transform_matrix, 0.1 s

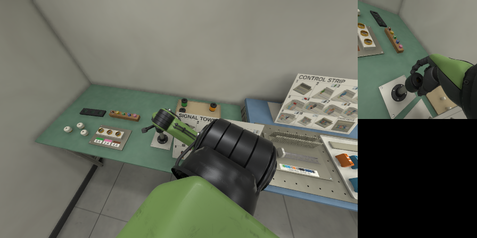R 402 -275 167, 0 0 -100, 85 -53 0, 17, tips -7 25 124, 36 68 125, 6 45 69, -10 41 62. Base. Head -52 54. Camera 95 -58 734, 36 -46 -81, -79 -61 0
matrix: 0.530 0.848 -0.001 0.402 0.848 -0.530 0.001 -0.275 0.000 -0.002 -1.000 0.167; gripper: 0.017; thumb: -0.007 0.025 0.124; index: 0.036 0.068 0.125; middle: 0.006 0.045 0.069; ring: -0.010 0.041 0.062
base: 0.000 0.000 0.000
head: -0.909 0.942

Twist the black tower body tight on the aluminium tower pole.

matrix: 0.529 0.848 -0.001 0.402 0.848 -0.529 0.001 -0.275 0.000 -0.002 -1.000 0.167; gripper: 0.002; thumb: 0.003 0.034 0.125; index: 0.029 0.058 0.123; middle: 0.006 0.045 0.068
head: -0.906 0.942
